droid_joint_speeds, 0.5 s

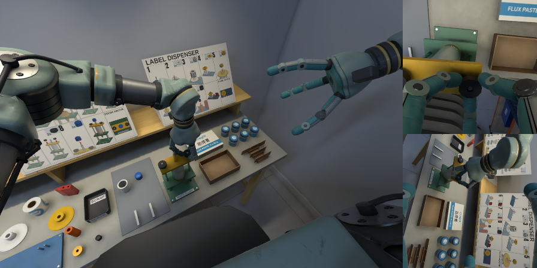R joints 27 126 -31 123 -23 56 146, 338 -329 1272, 38 71 -60, 90 -15 40, 142, tips 0 -82 147, 71 41 147, -71 41 147. L joints 104 -5 -114 87 -95 78 17, 445 -99 1022, -1 0 -100, 69 -72 -1, 24, tips 0 21 146, 17 -10 145, -18 -10 146. Torso joints 464. Base. Camera 100 -30 1499, 64 -23 -74, -34 -94 0

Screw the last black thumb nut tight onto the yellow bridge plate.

[0.00, 0.00, 0.00, 0.00, 0.00, 0.00, 0.00, 0.00, 0.000, 0.000, 0.000, 0.000, 0.000, 0.000, 0.000, 0.000, 0.000, 0.03, -0.01, -0.04, 0.00, 0.05, -0.04, -1.96, 0.93, 0.000, 0.000, 0.000, 0.000, 0.000, 0.000, 0.000, 0.000, 0.000, 0.000, 0.000, 0.000, 0.000]
